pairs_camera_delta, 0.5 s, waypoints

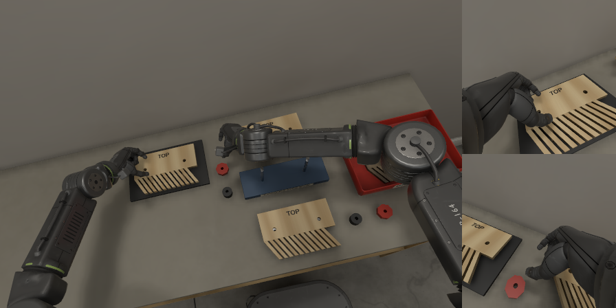R -24 -22 843, -32 48 82, -18 -88 45, 27, tips 13 12 105, 13 67 105, 5 37 62, -9 34 55, -18 33 50. L -247 31 847, 53 28 80, 22 86 -45, 27, tips 13 -12 104, 13 -66 106, 5 -37 62, -9 -34 55, -18 -33 50. Base. Camera 814, -11 -43 -90

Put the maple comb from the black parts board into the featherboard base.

R: position x=-69 y=+11 z=+21 rotation rx=+0.0 ry=-2.2 rz=+1.3 grip=-1 thumb thumb_x=+0 thumb_y=+0 thumb_z=+0 index index_x=+0 index_y=+0 index_z=+0 middle middle_x=+0 middle_y=+0 middle_z=+0 ring ring_x=+0 ring_y=-1 ring_z=+0 little little_x=+1 little_y=+0 little_z=+0 | L: position x=-68 y=+11 z=+21 rotation rx=+1.2 ry=+1.3 rz=-0.7 grip=-1 thumb thumb_x=+0 thumb_y=+0 thumb_z=+0 index index_x=+1 index_y=+0 index_z=+0 middle middle_x=+0 middle_y=+0 middle_z=+0 ring ring_x=+0 ring_y=+0 ring_z=+0 little little_x=+1 little_y=+0 little_z=+0
